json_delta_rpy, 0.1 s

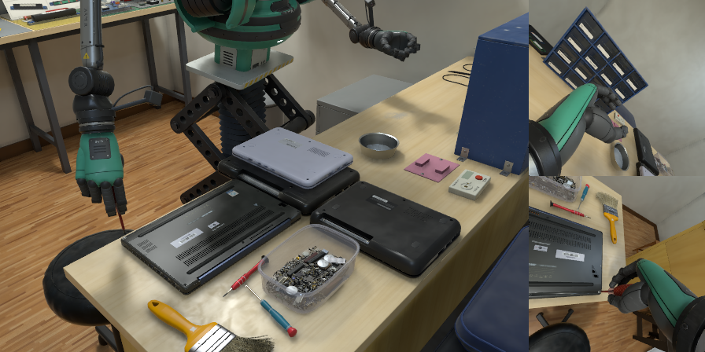R 134 -635 96, -17 6 -98, 73 -66 -17, 10, tips 16 33 124, 24 59 126, 7 56 125, -10 43 56, -22 42 51. L 363 211 207, 37 -93 -2, -93 -37 -3, 42, tips 15 -18 124, 23 -75 126, 6 -75 125, -10 -40 66, -21 -39 60. Base. Camera 764 -1092 584, -47 72 -51, 84 54 -2

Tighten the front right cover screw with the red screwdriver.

{"right": {"position": {"x": 0.5, "y": 0.4, "z": 0.2}, "rotation": {"roll": -0.2, "pitch": 0.0, "yaw": 11.2}, "grip": 0.01}}
